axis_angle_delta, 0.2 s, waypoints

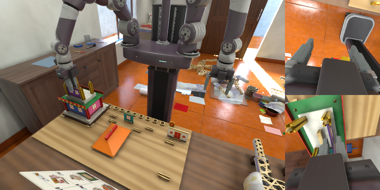R 441 -346 957, 0 0 -100, 100 -1 0, 20. L 165 375 983, 1 1 -100, 0 -100 -1, 94. Base. Camera 893 280 1384, -75 -33 -58, -41 91 1

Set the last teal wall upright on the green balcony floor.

right position: -0.1 0.5 3.5; rotation: -0.34 -0.94 -0.02 0.1
left position: 0.0 0.0 0.0
base: 0.0 0.0 0.0
